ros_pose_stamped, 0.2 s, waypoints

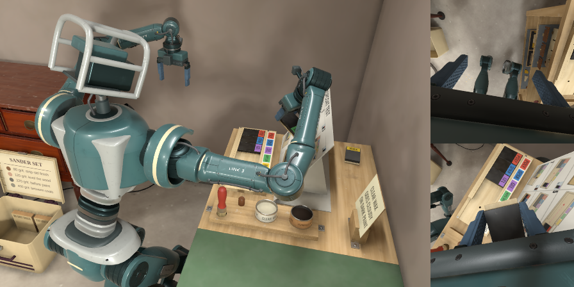R 396 -435 278, 38 45 -81, 83 -56 8, 55. L 481 58 263, 0 0 -100, 0 -100 0, 110. Base. Camera -614 -688 845, 74 38 -56, 46 -89 1
right_pose: {position: {x: 0.3959, y: -0.4354, z: 0.2779}, orientation: {x: -0.834, y: -0.457, z: -0.288, w: 0.110}}
right_gripper: {position: 0.0554}
left_pose: {position: {x: 0.4808, y: 0.0577, z: 0.2633}, orientation: {x: -1.000, y: -0.001, z: 0.000, w: 0.000}}
left_gripper: {position: 0.1100}
base: {forward: 0.0000, left: 0.0000, turn_left: 0.000}

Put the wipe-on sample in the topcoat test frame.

right_pose: {position: {x: 0.3764, y: -0.3990, z: 0.2303}, orientation: {x: -0.800, y: -0.533, z: -0.240, w: 0.135}}
right_gripper: {position: 0.0458}
left_pose: {position: {x: 0.4809, y: 0.0576, z: 0.2631}, orientation: {x: -1.000, y: -0.001, z: 0.000, w: 0.000}}
